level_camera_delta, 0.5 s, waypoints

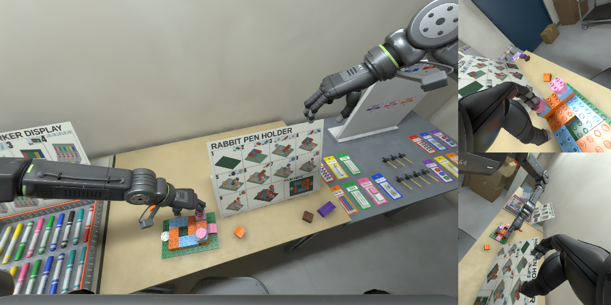R 218 278 321, 0 100 0, -100 0 6, 51, tips 13 8 105, 20 71 105, 6 71 105, -8 34 55, -18 33 50. L -127 584 216, -7 100 -1, -98 -7 -17, 50, tips 13 -7 104, 20 -70 105, 5 -69 104, -8 -34 55, -18 -32 50. Base. Head 0 52. Camera 700, 0 78 62, 100 0 0

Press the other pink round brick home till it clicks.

R500500502500500500501t500500500i501501500m500500500r500500500l501500499 L497491500499500503506t500500500i500494500m501493502r500500500l501500499 B500500500 E501501
